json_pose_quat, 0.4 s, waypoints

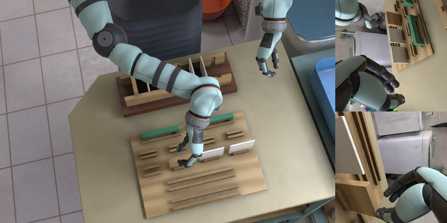R 632 -43 105, 1 -57 -82, 100 1 0, 21, tips 13 23 105, 18 56 106, 4 56 106. L 465 264 167, 41 34 -85, -64 77 0, 12, tips 13 -27 105, 17 -51 105, 4 -52 105. Base. Camera 974 -102 1232, -39 4 -92, 22 97 -5
{"right": {"position": [0.632, -0.043, 0.105], "rotation": [0.214, 0.672, 0.676, -0.211], "gripper": 0.021, "thumb": [0.013, 0.023, 0.105], "index": [0.018, 0.056, 0.106], "middle": [0.004, 0.056, 0.106]}, "left": {"position": [0.465, 0.264, 0.167], "rotation": [0.261, -0.329, 0.903, 0.094], "gripper": 0.012, "thumb": [0.013, -0.027, 0.105], "index": [0.017, -0.051, 0.105], "middle": [0.004, -0.052, 0.105]}, "base": [0.000, 0.000, 0.000]}

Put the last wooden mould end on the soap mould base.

{"right": {"position": [0.632, -0.044, 0.069], "rotation": [0.214, 0.672, 0.677, -0.210], "gripper": 0.024, "thumb": [0.013, 0.021, 0.105], "index": [0.018, 0.058, 0.106], "middle": [0.004, 0.057, 0.106]}, "left": {"gripper": 0.013, "thumb": [0.012, -0.027, 0.105]}}
